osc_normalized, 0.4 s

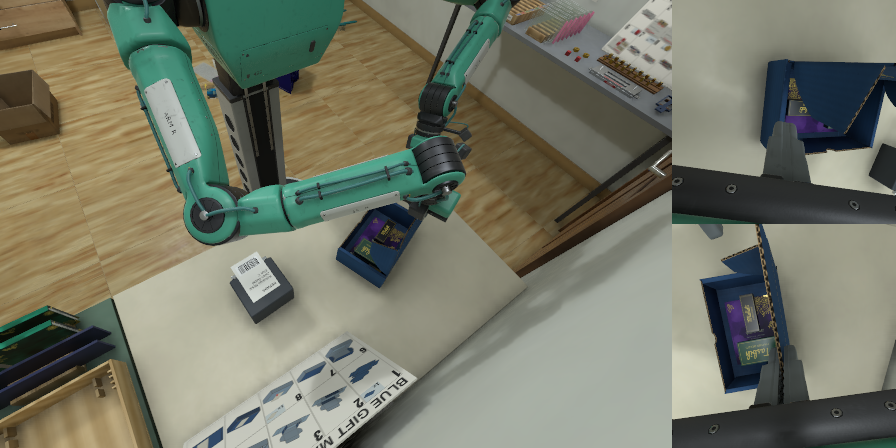R 603 47 1063, -2 29 -96, 95 31 7, 2. L 484 195 967, 34 -32 -88, 23 -88 41, 0. Base. Camera 749 -364 1613, -36 37 -86, 61 79 9

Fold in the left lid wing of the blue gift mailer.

[0.001, 0.001, -0.001, 0.000, 0.000, 0.000, 1.00, 0.168, 0.190, -0.193, -0.412, -0.005, -0.130, 1.00, 0.000, 0.000, 0.000]
